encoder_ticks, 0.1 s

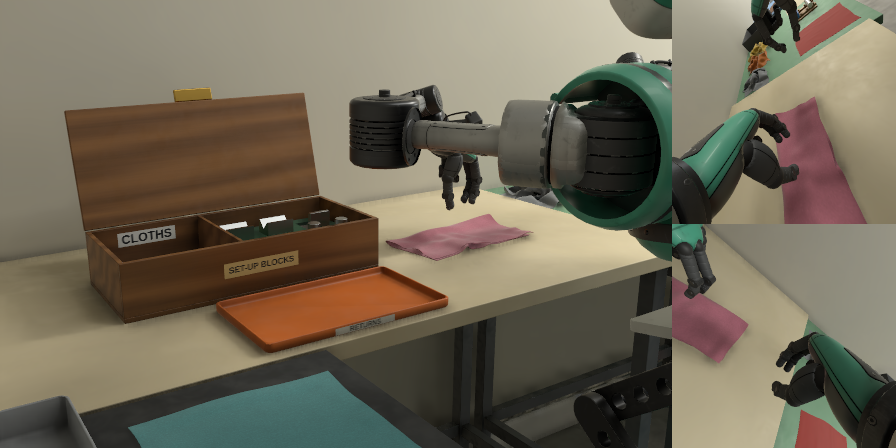R joints 112 72 -95 126 65 -71 58, 500 -225 126, 2 1 -100, 100 1 2, 22, tips 15 28 124, 24 65 125, 6 66 125, -10 40 66, -21 40 60. L joints 101 34 -90 85 108 -56 -29, 560 14 84, 1 -2 -100, -26 97 -2, 44, tips 15 -17 124, 24 -76 125, 6 -76 125, -10 -41 66, -22 -39 60. Torso joints 202. Base. Camera -514 946 434, 82 -50 -27, -52 -85 -1
3325,2868,966,3484,2792,1242,2713,22,15,28,124,24,65,125,6,66,125,-10,40,66,-21,40,60,3192,2436,1020,3020,3275,1416,1714,44,15,-17,124,24,-76,125,6,-76,125,-10,-41,66,-22,-39,60,202,0,0,2048

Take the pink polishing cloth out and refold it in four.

3326,2885,971,3475,2804,1247,2686,22,15,28,124,23,66,125,6,66,125,-10,40,65,-21,40,60,3178,2403,1036,2969,3301,1382,1635,44,15,-17,124,24,-76,125,6,-76,125,-10,-41,65,-21,-39,59,202,0,0,2048
